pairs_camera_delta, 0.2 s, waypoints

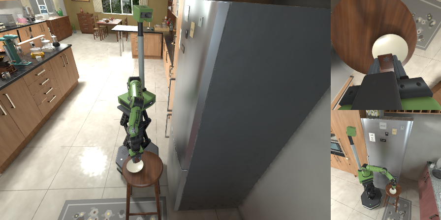R -222 385 1204, -6 81 59, -86 25 -44, 39. Camera 1875, 6 -81 -59

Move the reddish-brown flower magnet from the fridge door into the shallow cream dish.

position x=-10 y=+25 z=+9 rotation rx=-0.5 ry=+0.2 rz=+0.3 grip=-9
